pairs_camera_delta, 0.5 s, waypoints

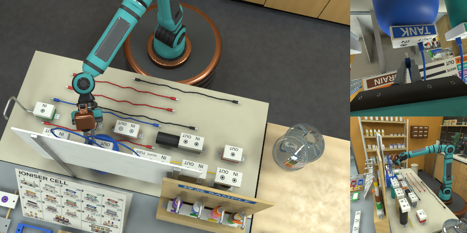R -326 96 1505, 9 99 13, 99 -10 9, 13. Base. Camera 2494, 5 -33 -94

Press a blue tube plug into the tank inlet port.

position x=-1 y=+5 z=+1 rotation rx=-1.4 ry=-0.1 rz=-0.4 grip=-12 | base forward=-1 left=+0 turn_left=+0.0
